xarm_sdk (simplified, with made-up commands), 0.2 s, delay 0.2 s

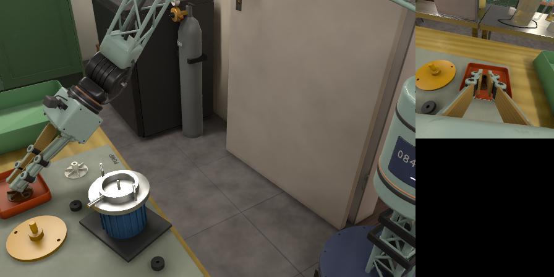R 1045 -454 60, 79 7 -61, 9 -100 0, 14. Camera 1039 391 671, -44 -70 -57, -84 54 0
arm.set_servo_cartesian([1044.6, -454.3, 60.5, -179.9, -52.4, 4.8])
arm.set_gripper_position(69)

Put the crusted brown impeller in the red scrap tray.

arm.set_servo_cartesian([1044.4, -454.3, 58.0, -179.9, -52.3, 4.8])
arm.set_gripper_position(0)
